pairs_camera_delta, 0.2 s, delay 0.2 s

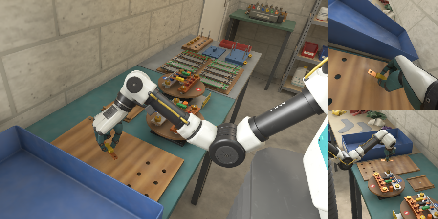R -176 117 769, -12 82 56, -79 26 -56, 3, tips 15 33 124, 16 58 125, 6 44 64, -10 41 57, -21 41 51. Base. Camera 598, 12 -82 -56

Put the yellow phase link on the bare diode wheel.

position x=+73 y=-60 z=+22 rotation rx=+0.8 ry=-6.2 rz=-4.6 grip=-3 thumb thumb_x=+1 thumb_y=+11 thumb_z=-4 index index_x=+2 index_y=-10 index_z=-3 middle middle_x=+0 middle_y=+1 middle_z=-1 ring ring_x=-1 ring_y=+2 ring_z=-1 little little_x=+0 little_y=+1 little_z=-1
